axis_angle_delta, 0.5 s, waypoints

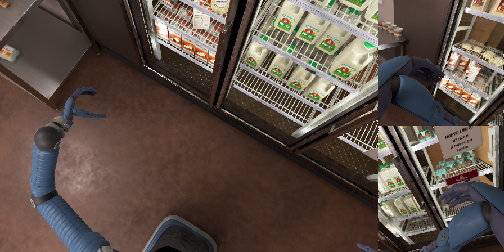R 638 -492 1160, 33 82 -47, 93 -38 0, 116, tips 15 -27 139, 23 111 142, 6 111 142, -11 112 137. L 522 622 1152, 68 -50 -54, -60 -80 -1, 94, tips 15 14 143, 23 -96 142, 6 -96 142, -10 -96 137. Camera 380 122 2298, 21 13 -97, 52 -85 0

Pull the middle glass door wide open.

right position: 0.0 0.0 0.0
left position: 8.0 -15.7 -0.3; rotation: 0.01 -0.37 -0.93 5.2; gripper: 6.7; thumb: 0.0 -1.4 0.0; index: 0.0 1.6 0.0; middle: 0.0 1.6 0.0; ring: 0.0 1.5 0.0
